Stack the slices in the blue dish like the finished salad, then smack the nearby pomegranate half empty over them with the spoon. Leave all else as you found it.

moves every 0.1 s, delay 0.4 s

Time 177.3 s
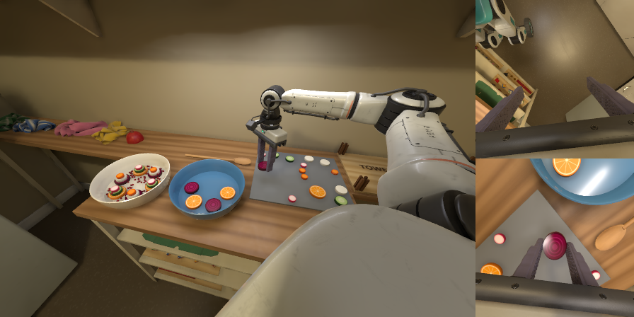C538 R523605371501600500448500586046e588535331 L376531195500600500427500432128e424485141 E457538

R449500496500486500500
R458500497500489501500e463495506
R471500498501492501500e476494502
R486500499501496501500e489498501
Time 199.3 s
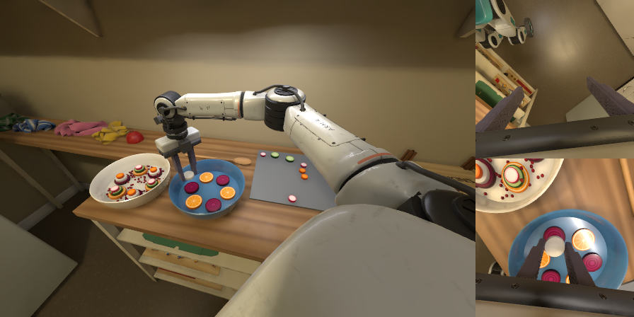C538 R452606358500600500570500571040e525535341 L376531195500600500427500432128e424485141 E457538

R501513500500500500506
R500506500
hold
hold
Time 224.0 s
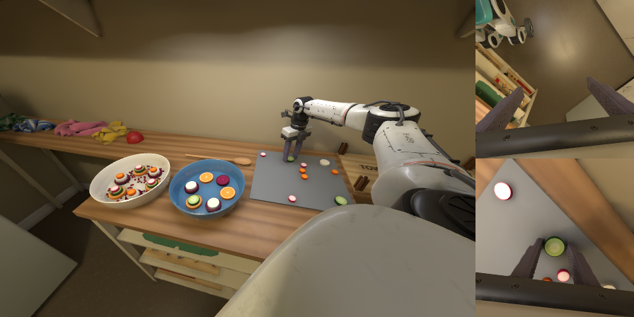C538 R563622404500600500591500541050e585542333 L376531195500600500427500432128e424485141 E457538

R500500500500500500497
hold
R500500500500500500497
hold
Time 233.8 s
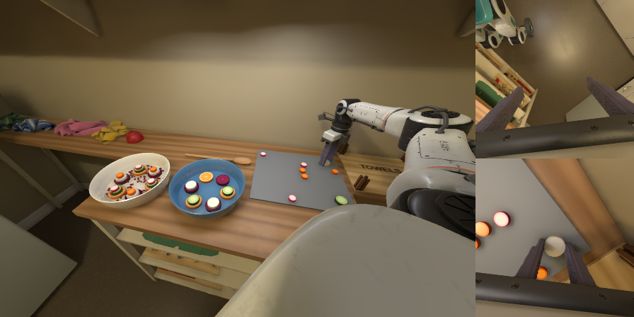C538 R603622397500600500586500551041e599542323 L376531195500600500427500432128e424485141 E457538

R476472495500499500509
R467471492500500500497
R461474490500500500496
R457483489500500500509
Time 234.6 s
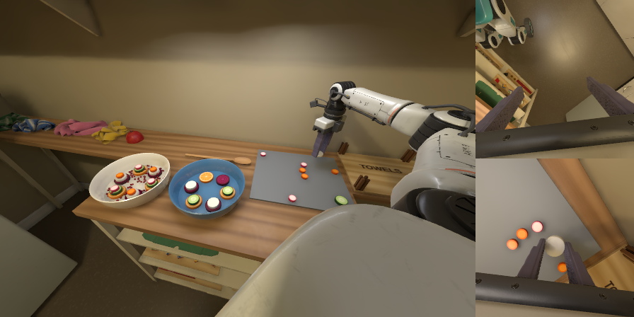C538 R586605393501600501586499552038e602541319 L376531195500600500427500432128e424485141 E457538

R450501488
R451501488
R451501488
R451501488e481497515 Le500500500
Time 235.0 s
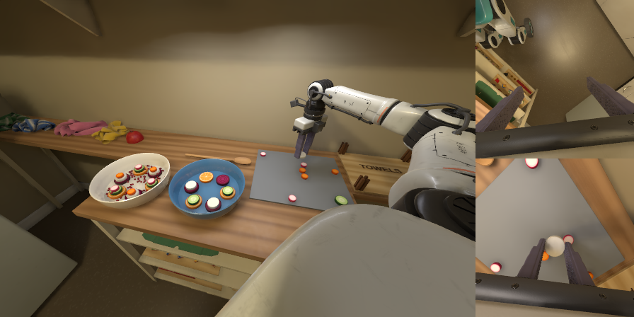C538 R564604387501600501586499552039e601540321 L376531195500600500427500432128e424485141 E457538

R450501488
R450500489
R451501488
R451501488500499500500
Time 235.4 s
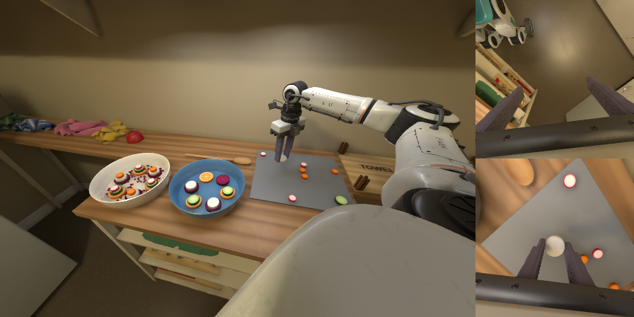C538 R542605382501600500586499551039e594540326 L376531195500600500427500432128e424485141 E457538

R451501488
R451500488
R451500488e465496512
R451501488e462494511
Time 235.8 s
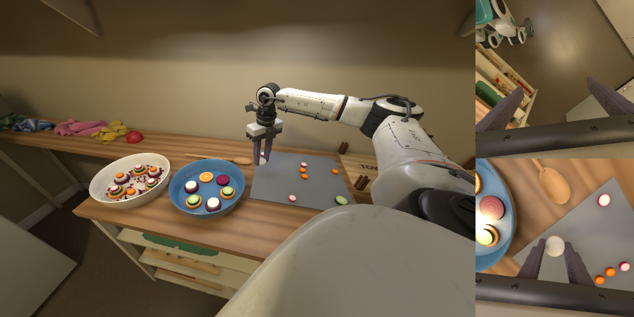C538 R520605377501600500586499552039e583539334 L376531195500600500427500432128e424485141 E457538

R452500489500500501500e462499509
R462501491e469501506
R474501494e479501503
R487500497e491500501
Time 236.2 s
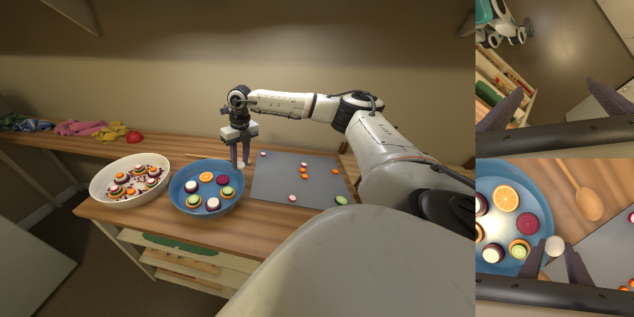C538 R498605371501600500585499552039e568538340 L376531195500600500427500432128e424485141 E457538

Re499500500
hold
R500500500 L500500499
R499501500
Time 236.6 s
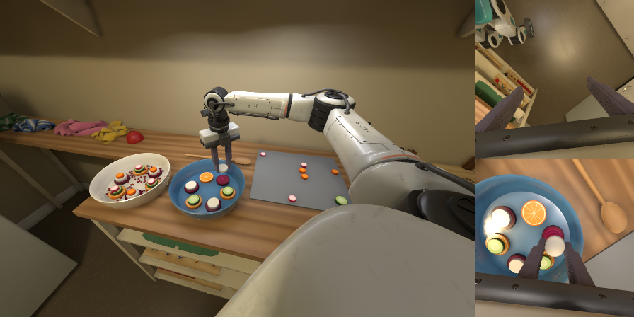C538 R483606368501600500585499552039e554538343 L376531195500600500427500432128e424485141 E457538

R499508500500499500500
R501518500 L500500501
R501525500
R500527500
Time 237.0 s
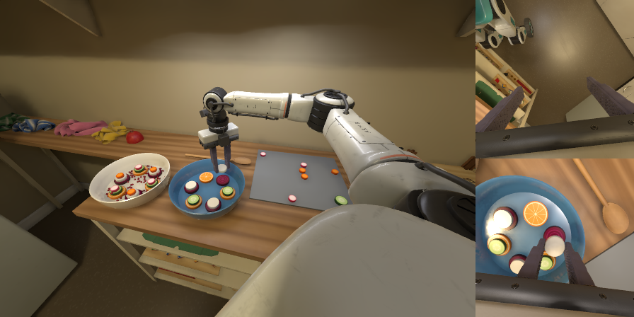C538 R483606368500600500585500552039e554538343 L376531195500600500427500432128e424485141 E457538

R500521500
R500512500500500500510
R500505500500500500507
R500502500
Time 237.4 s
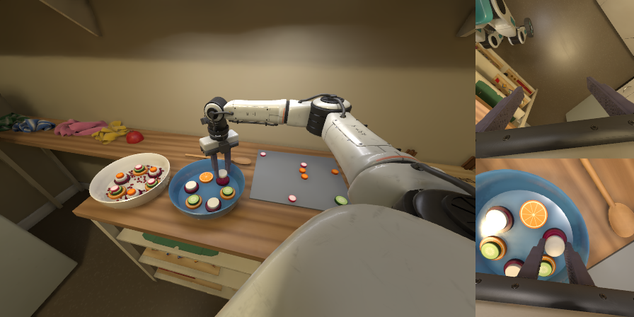C538 R483614368500600500585500553039e554541343 L376531195500600500427500432128e424485141 E457538

hold
hold
hold
R500498500
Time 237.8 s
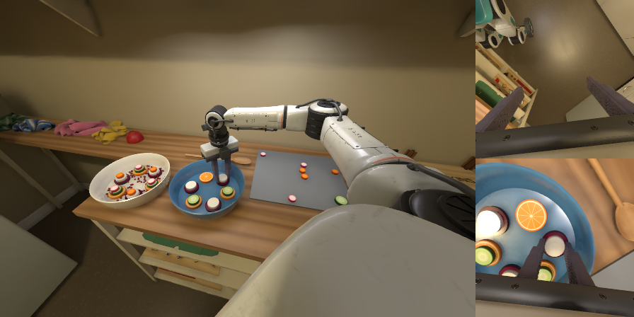C538 R483619368500600500585500553039e553543343 L376531195500600500427500432128e424485141 E457538

R500491500
R500482500
R503471499
R509465498500500500503
R524473494
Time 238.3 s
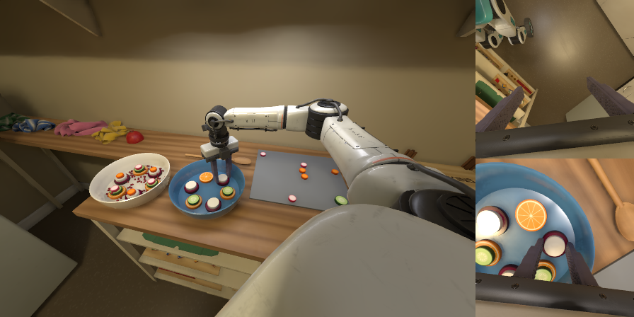C538 R483619368500600500585500553046e553543343 L376531195500600500427500432128e424485141 E457538

R539487491
R548496489
R551500488499501500500
R552501487 L500500499
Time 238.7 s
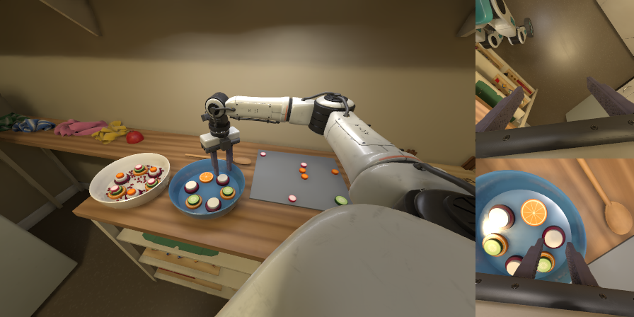C538 R485607367500600500585500553046e556539343 L376531195500600500427500432128e424485141 E457538

R552501487
R552501487
R553501487500500499503 L500500501
R553500488
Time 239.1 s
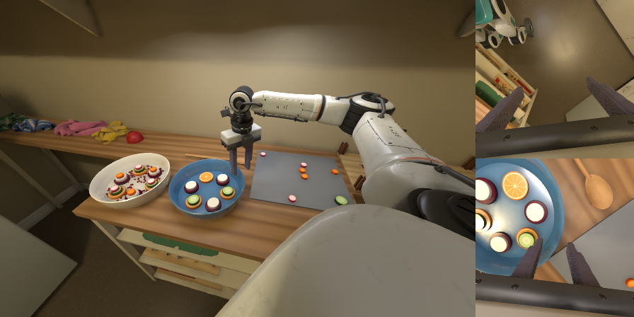C538 R504604363500600501585500552049e575539338 L376531195500600500427500432128e424485141 E457538

R553500488499501500504e537504462
R552501487499501500500e534507460 Le501501501
R552500488e530506458
R552500488e526504457
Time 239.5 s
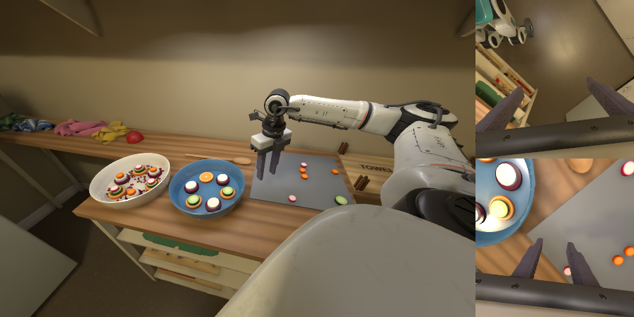C538 R528604357500600501585500552049e596540325 L376531195500600500427500432128e424485141 E457538

R553501487e521505457
R552501488e519506455
R552501488500501499504e514504458
R553500487e511504458
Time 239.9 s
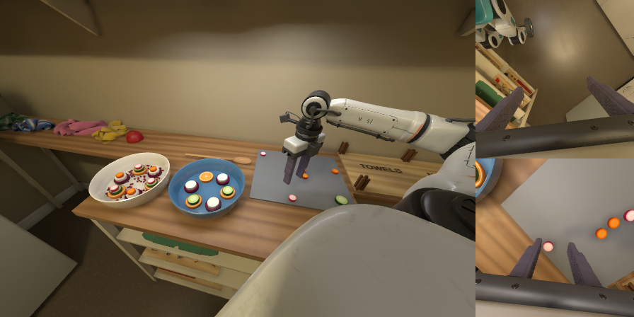C538 R551604351499600500586500551053e612542306 L376530195500600500427500432128e424485141 E457538

R551500488
R541500491
R529500493
R514500497
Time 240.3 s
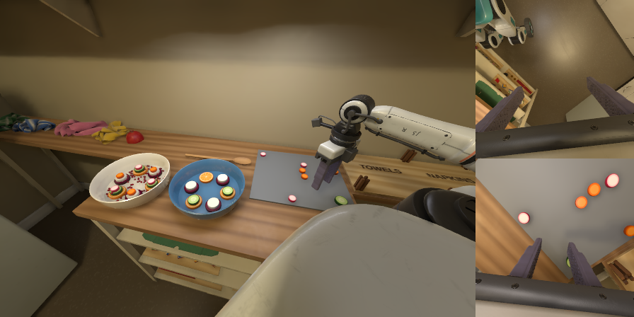C538 R574605346500600500586500551053e621545286 L376531195500600500427500432128e424485141 E457538

R504500499
hold
hold
hold
